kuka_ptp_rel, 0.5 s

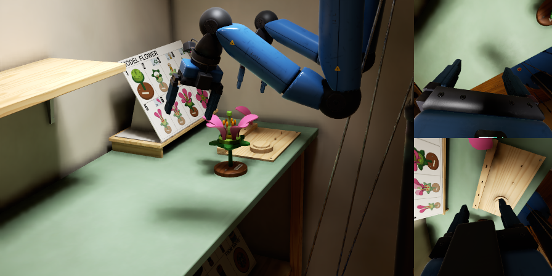R joints 10 0 112 1 -97 53, 476 -279 200, 26 -2 -97, -86 -46 -22, 70. L joints 9 -9 135 0 -106 125, 412 266 278, 34 5 -94, -68 -68 -28, 94. Torso joints 839. Base. Camera -217 1380 665, 44 -83 -34, -89 -45 -4

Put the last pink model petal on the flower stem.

R: PTP_REL {A1 10.73, A2 8.07, A3 -14.17, A4 3.95, A5 5.82, A6 -47.51}
